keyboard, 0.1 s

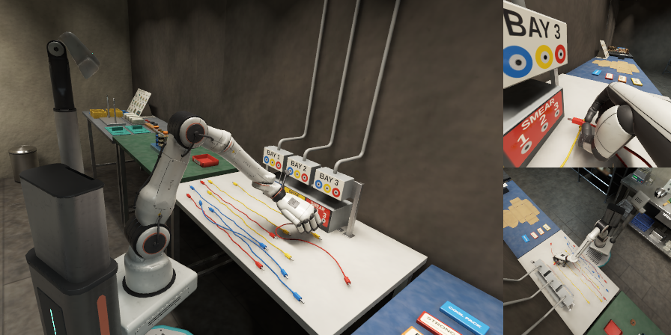R 309 642 1055, 47 85 25, 65 -14 -74, 0, tips 25 55 154, 26 77 156, 9 61 100, -14 58 89, -30 56 81. Base. Camera 686, 3 35 94, 100 -9 0

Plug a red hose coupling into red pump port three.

> d1 f2 w1
